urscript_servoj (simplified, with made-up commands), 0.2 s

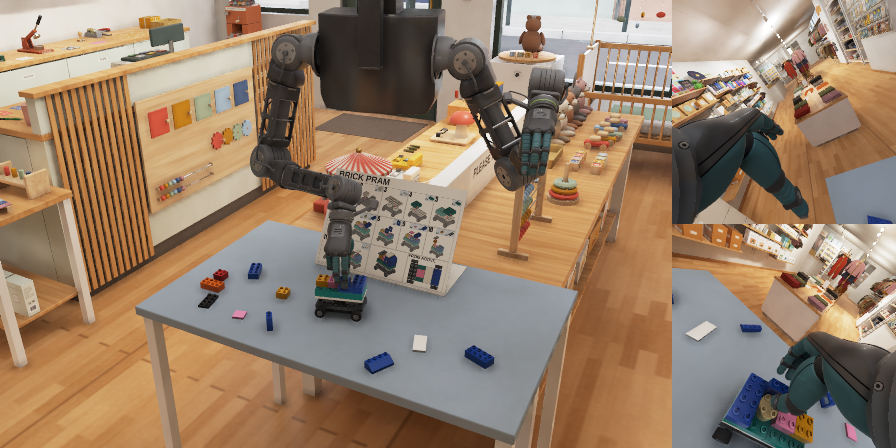R joints 9 15 -55 105 -13 -73 57, 413 12 124, 1 5 -100, 100 7 2, 32, tips 15 23 124, 24 70 126, 6 69 125, -10 42 60. L joints 2 26 36 134 44 -90 -4, 449 437 466, 34 -1 -94, -94 0 -34, 96, tips 15 12 123, 21 -106 124, 4 -106 125, -13 -107 122. Torso joints 522. Base. Camera 1817 449 959, -86 -28 -42, -30 95 -2
right: servoj([0.1577, 0.2678, -0.9599, 1.8289, -0.2297, -1.2685, 0.9885])
right: rq_move(170)
right: set_thumb([0.015, 0.023, 0.124])
right: set_index([0.024, 0.070, 0.126])
right: set_middle([0.006, 0.069, 0.125])
right: set_ring([-0.010, 0.042, 0.060])
left: servoj([0.0380, 0.4527, 0.6355, 2.3474, 0.7664, -1.5714, -0.0686])
left: rq_move(0)
left: set_thumb([0.015, 0.012, 0.123])
left: set_index([0.021, -0.106, 0.124])
left: set_middle([0.004, -0.106, 0.125])
left: set_ring([-0.013, -0.107, 0.122])
set_torso([0.522])
set_base([0.000, 0.000, 0.0000])

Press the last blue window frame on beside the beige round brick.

right: servoj([0.1637, 0.2627, -0.9347, 1.8658, -0.2408, -1.3446, 1.0220])
right: rq_move(173)
right: set_thumb([0.015, 0.024, 0.124])
right: set_middle([0.006, 0.070, 0.125])
right: set_ring([-0.010, 0.041, 0.065])
